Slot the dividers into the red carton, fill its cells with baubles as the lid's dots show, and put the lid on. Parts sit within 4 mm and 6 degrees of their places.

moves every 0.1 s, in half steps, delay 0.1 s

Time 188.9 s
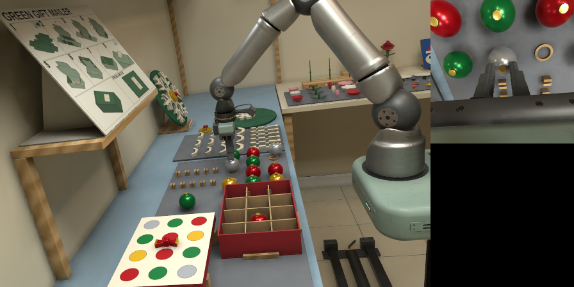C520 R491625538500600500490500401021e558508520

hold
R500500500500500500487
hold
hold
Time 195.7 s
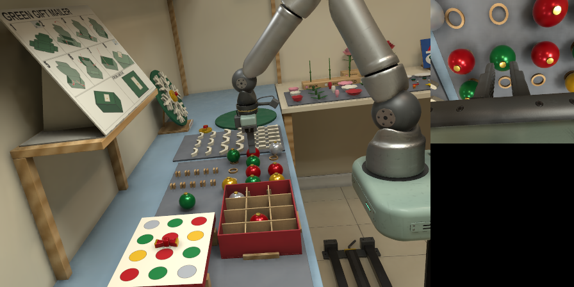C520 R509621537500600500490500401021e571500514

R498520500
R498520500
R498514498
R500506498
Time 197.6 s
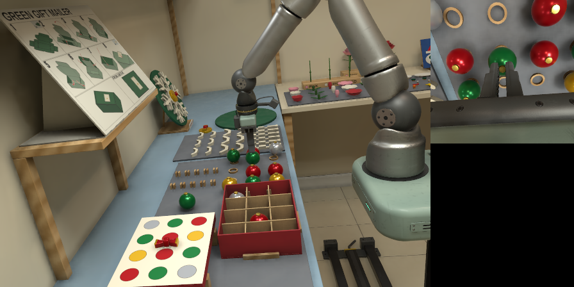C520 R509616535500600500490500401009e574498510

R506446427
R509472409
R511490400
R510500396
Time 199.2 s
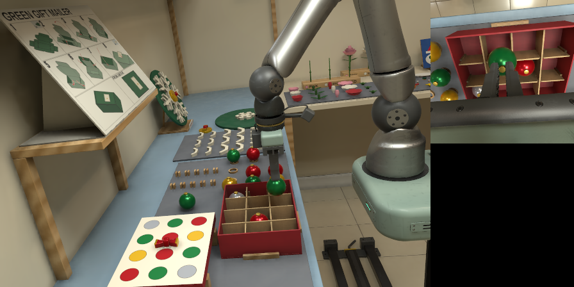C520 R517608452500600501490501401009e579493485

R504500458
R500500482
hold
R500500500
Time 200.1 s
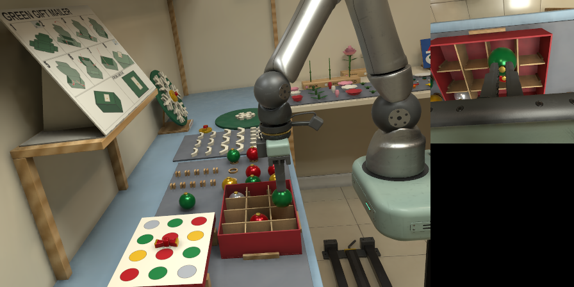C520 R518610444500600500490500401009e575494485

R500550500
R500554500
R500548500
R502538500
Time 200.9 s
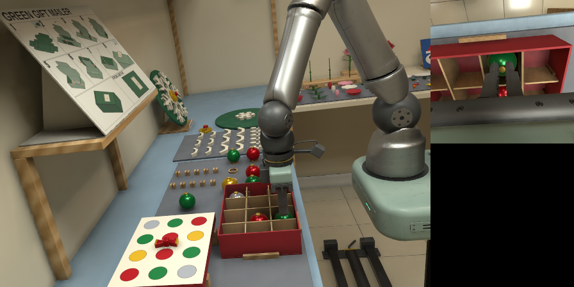C520 R518625444500600500490500401021e562498485

hold
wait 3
R500486500
R499472504
R490460520
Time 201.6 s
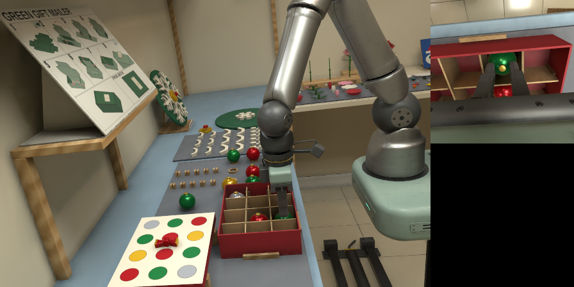C520 R518622444500600500490500401021e565497485

R477456541
R466470566
R457490582
R451500591
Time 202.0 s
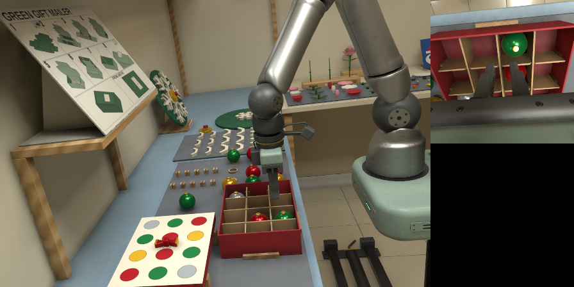C520 R512615455500600500490500401021e570495489

R453500591
R453500591e484510542
R453500591
R453500591
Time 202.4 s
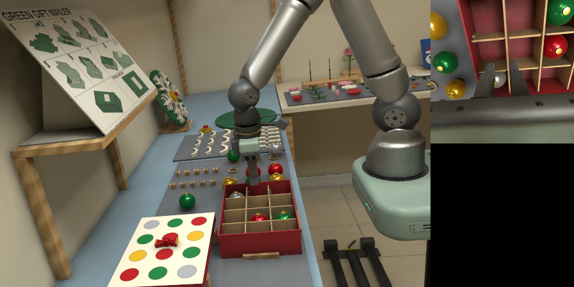C520 R502615475500600500490500401021e566498498

R452498589
R455498584
R461502573
R472510552
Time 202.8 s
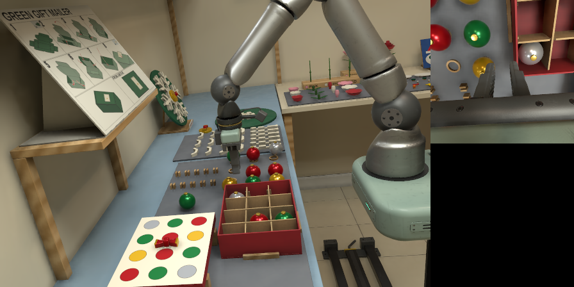C520 R492615494500600500490500401021e562501506

R482520534
R489526518
R496526509
hold
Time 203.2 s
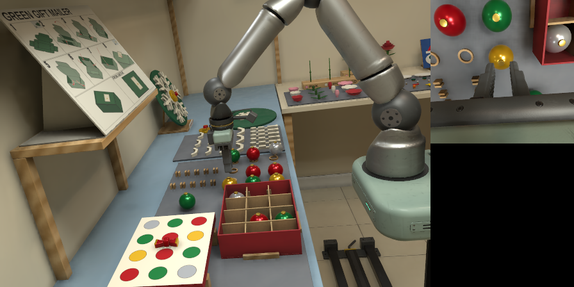C520 R488619501500600500490500401021e558504509

R500504498
hold
hold
R500508500
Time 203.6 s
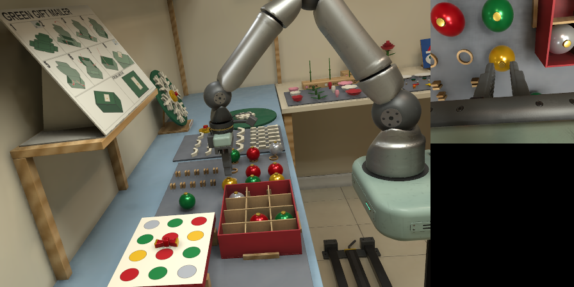C520 R488621501500600500490500401021e557504509

R498516500
R496520501
R498520500
R500514500
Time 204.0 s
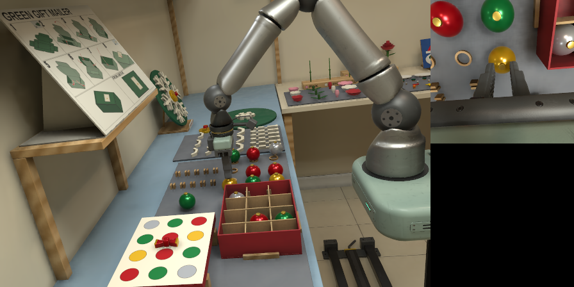C520 R488624501500600500490500401021e555506510

R500506500
hold
R500500500500500500487
R500500500
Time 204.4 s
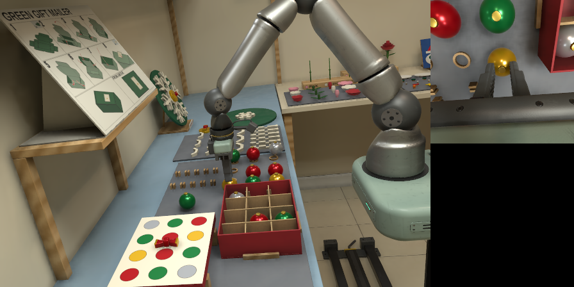C520 R488625501500600500490500401020e554506510

hold
hold
R500502500500500500497
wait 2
R500490500
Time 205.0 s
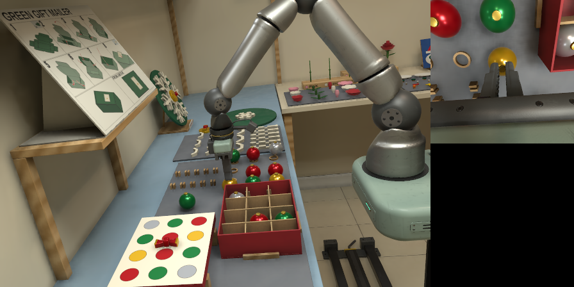C520 R487625501500600500490500401009e554506510

R502474498
R501448494
R499432484
R501432461e533478479
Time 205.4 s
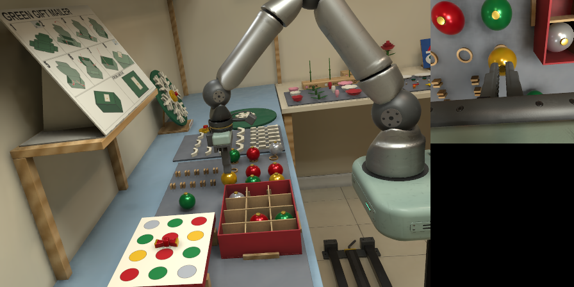C520 R488615499500600500490500401009e560502507

R501442435
R502466416
R502488406
R502500404
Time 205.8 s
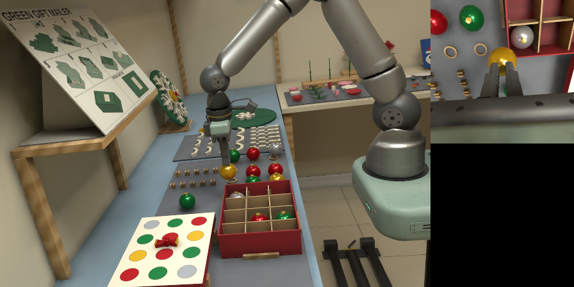C520 R488607482500600500490500401009e562500500

R502500404
R503502402
R504502404
R501502410
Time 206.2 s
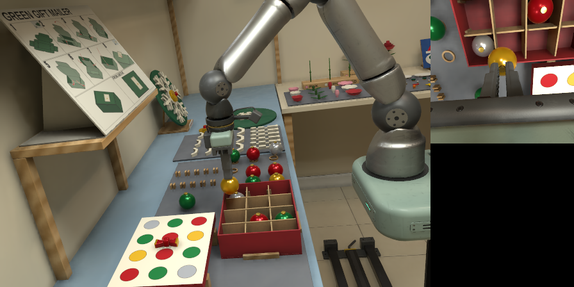C520 R488607461500600501490501401009e558501493

R501502420
R501502441e481510487
R501500463
R501500485
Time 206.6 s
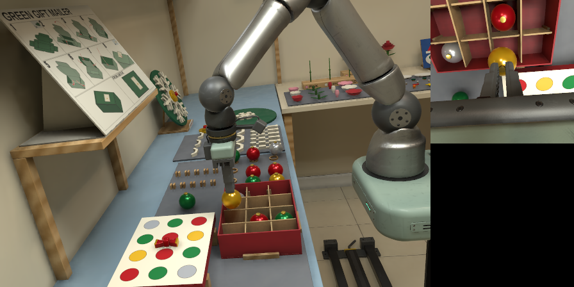C520 R489608448500600500490500401009e554503489

R501500496
R500500500
hold
R500502500
R500510500
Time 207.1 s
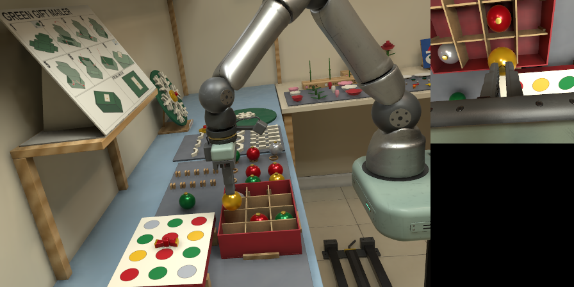C520 R489608447500600500490500401009e554503489

R500520500
R500536500
R500550500
R500554500
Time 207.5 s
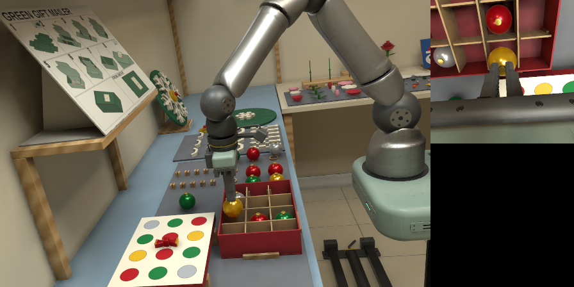C520 R489615447500600500490500401009e550505489

R500550500
R500538500
R500526500
R500514502
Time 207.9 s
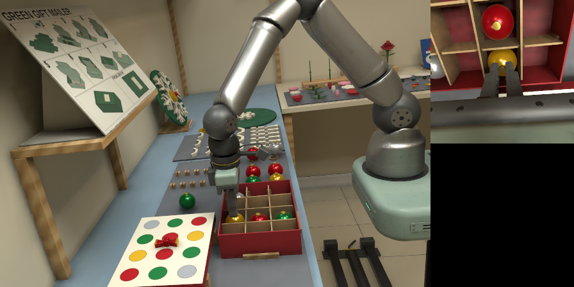C520 R489624447500600500490500401009e545508488

R500506500500498500512
hold
hold
hold
R500488500
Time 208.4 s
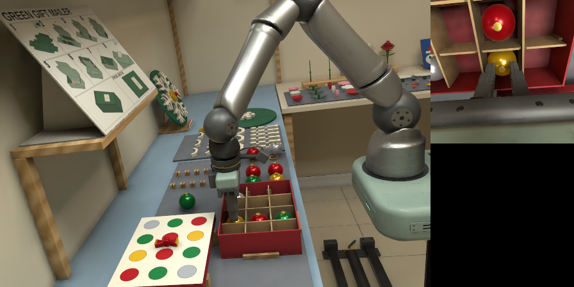C520 R489625447500600500491500400021e545508488

R496472503
R487458517
R472454534
R456470556
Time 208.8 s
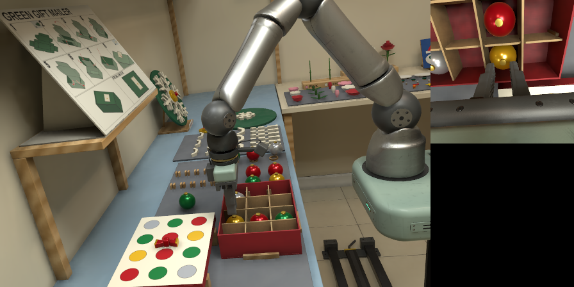C520 R487618449500600500491500400021e548506490

R442490570
R438500577
R438500577e474526542
R438500577
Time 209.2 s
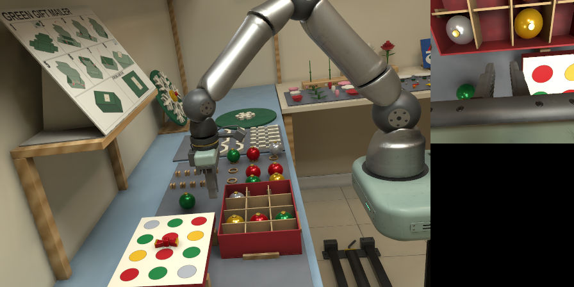C520 R474615465500600500491500400021e544510498

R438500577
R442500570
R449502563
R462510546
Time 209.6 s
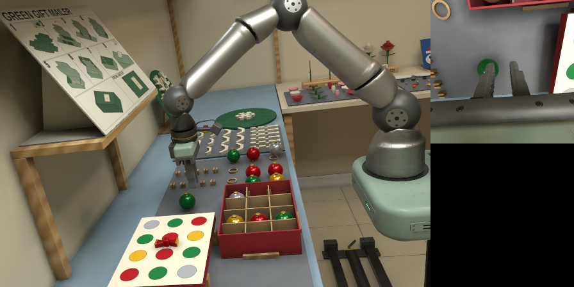C520 R461615481501600500491500400021e538517505

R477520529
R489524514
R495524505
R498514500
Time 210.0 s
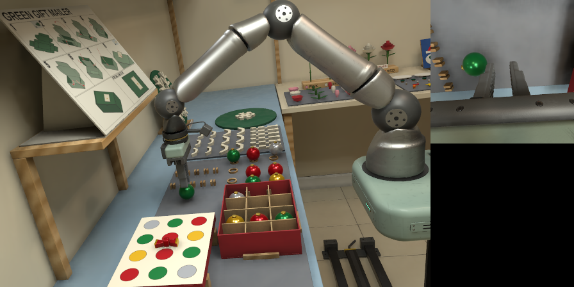C520 R457619487500600500491500400021e535521506

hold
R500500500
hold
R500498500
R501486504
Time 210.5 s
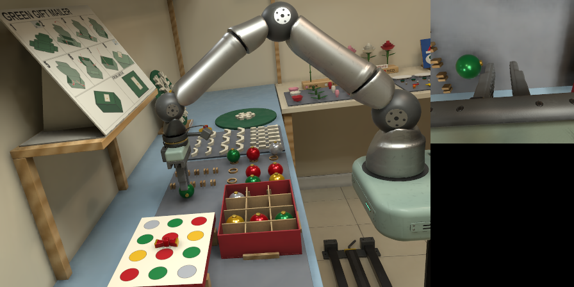C520 R457621487500600500491500400021e535521506

R498472513500500500519
R497464539
R496466564
R495482568
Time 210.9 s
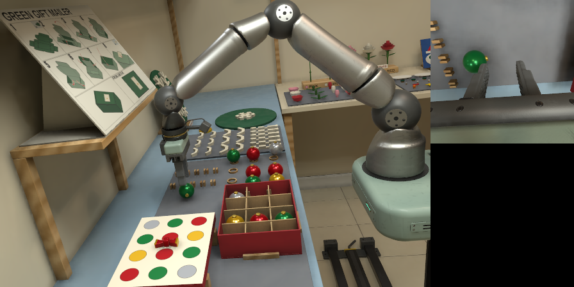C520 R456615493500600500491500400040e538519509

R496500554
R498516533
R499522515500502500500
R499518504
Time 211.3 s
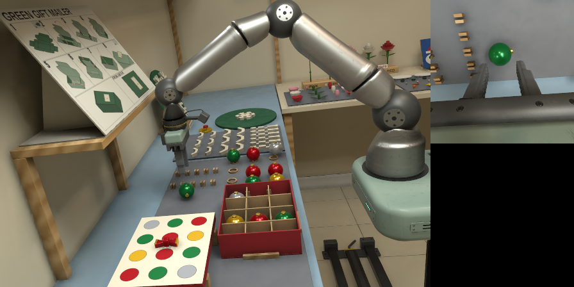C520 R456615503500600500490500400040e537520512

R500506500500500500500
hold
R500500500
R500502500500500500520
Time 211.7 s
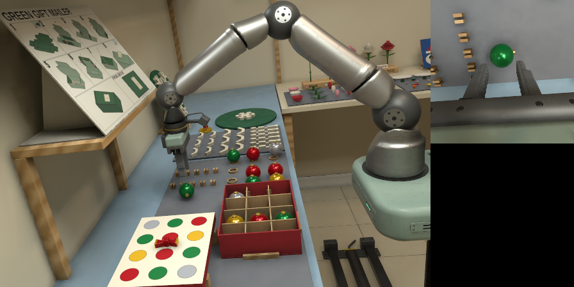C520 R456617503500600500490500400040e537521512

R500502500500504502500
R502502498503508506500
R503504495508516509500e510484490
R503506493511524512500
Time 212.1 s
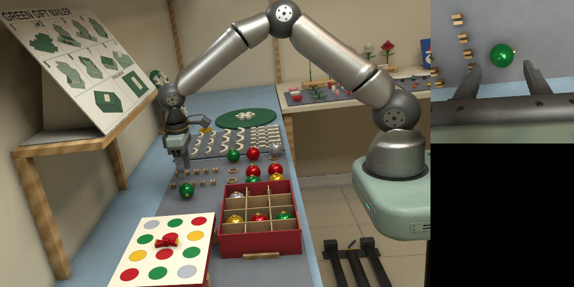C520 R456617502497600503483502401060e538519511

R505508493511526516500
R505510493511528516500
R505508493511530516500
R503508493511530516500
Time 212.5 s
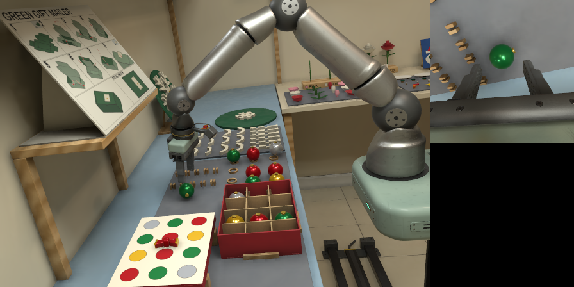C520 R457619501487598513462507408060e541514504

R503508493513528516500
R499510496513528516500
R499510494513530516500
R501510496514530518500
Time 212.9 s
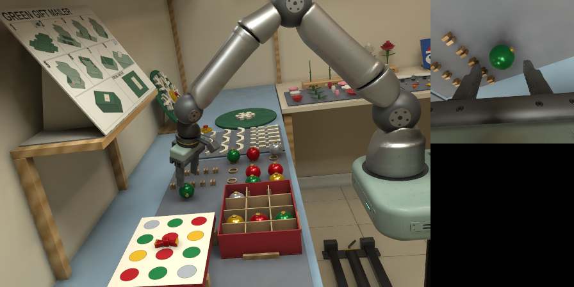C520 R457621500479594527442510419060e541512493

R501510496514530518500
R500510498511530516500
R498510498511528516500
R498510498513528516500
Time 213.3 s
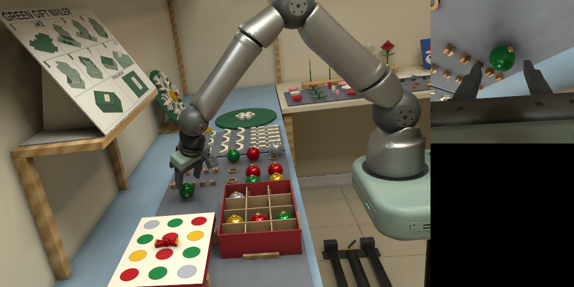C520 R457624499475588540424508435060e539512482

R497508496513530516500
R498508498513530516500
R498508500513528516500e485520464
R496512503511526516500
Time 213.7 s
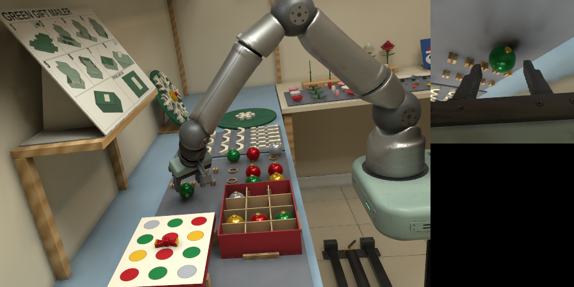C520 R456626499475580554411504454060e536516473

R494520511508520511500
R493526518505512505500
R490530522
R492528520
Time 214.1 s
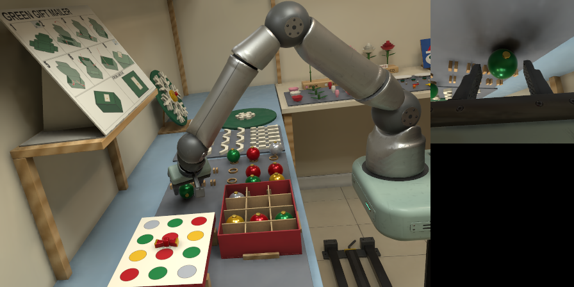C520 R455631502477577560407500464060e532521470

R495518515
hold
hold
R500500500500500500484
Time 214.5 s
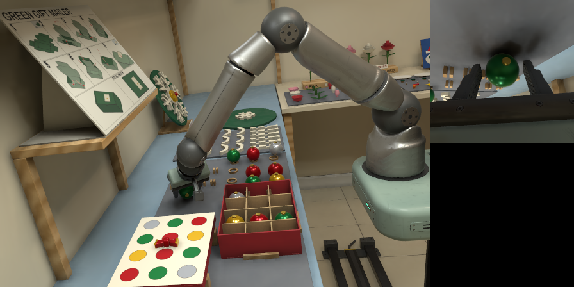C520 R454633504477577560407500464060e530523470

hold
hold
hold
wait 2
R500492498496498499500
